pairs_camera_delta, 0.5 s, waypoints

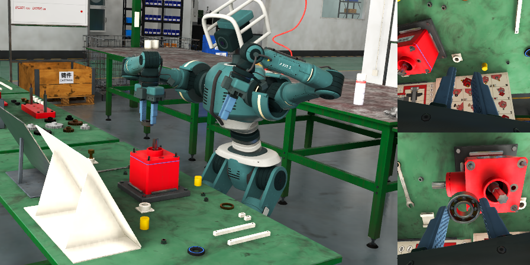R -179 -47 1936, -5 97 22, 70 20 -68, 46. L 78 -56 1710, -40 90 17, 14 24 -96, 24. Base. Camera 654, 6 -97 -23

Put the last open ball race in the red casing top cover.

R: position x=+0 y=+1 z=-1 rotation rx=+0.1 ry=+0.0 rz=+0.1 grip=-10 | L: position x=+1 y=+1 z=-1 rotation rx=+0.1 ry=+0.0 rz=+0.1 | base forward=+6 left=+52 turn_left=-3.5
